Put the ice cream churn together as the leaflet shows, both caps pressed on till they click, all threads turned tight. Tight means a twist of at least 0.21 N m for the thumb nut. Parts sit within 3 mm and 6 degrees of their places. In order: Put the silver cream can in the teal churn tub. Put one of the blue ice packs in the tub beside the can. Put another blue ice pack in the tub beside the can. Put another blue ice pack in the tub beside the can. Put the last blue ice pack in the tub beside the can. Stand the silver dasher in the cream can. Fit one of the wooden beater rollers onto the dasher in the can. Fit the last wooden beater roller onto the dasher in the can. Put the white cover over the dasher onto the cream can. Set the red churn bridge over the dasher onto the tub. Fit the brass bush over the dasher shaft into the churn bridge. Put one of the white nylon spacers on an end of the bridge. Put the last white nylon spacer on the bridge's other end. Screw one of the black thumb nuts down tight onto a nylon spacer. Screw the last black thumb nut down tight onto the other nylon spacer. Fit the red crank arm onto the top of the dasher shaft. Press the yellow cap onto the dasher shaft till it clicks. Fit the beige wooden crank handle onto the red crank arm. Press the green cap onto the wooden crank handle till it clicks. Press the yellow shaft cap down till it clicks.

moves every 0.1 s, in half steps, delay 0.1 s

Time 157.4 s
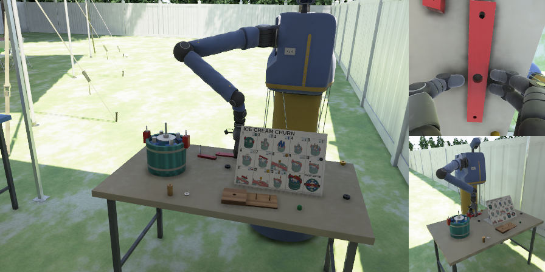C521 R553701717500600500525500597048t500464658i515535660m485534660e473555760

R502508501e504502495
R503508503e504502495
R502496501e497502507
Rm500501501e494506513
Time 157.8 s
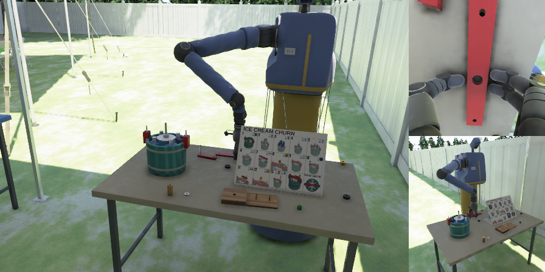C521 R553702717500600500525500597047t500464658i515534659m485534659e474555759

hold
hold
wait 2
Rt500504500i500495500m500495500
hold
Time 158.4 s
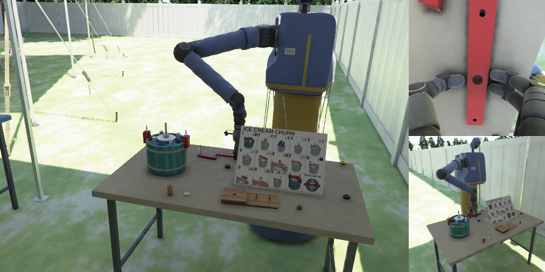C521 R553702717500600500525500597048t500464658i515535660m485535660e474556760

Ri500495500m500495500
Rt500505500i500495500m500495500
Rt500505500i500501500m500501500
Rt500499500i500500501m500500501
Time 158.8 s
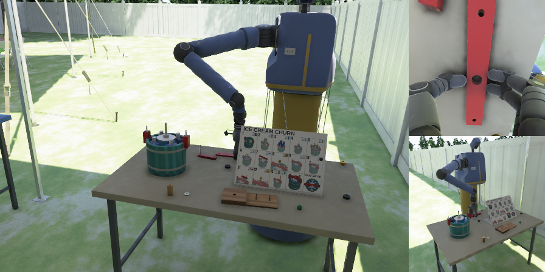C521 R553702717500600500525500597038t500469658i515529660m485529660e474556760

R504498502t500503498i500496498m500496498
Rt500510496i500489496m500489496
Rt500516493i500485494m500486494
R502498501i500487495
R502500501t500516493i500486495m500487495
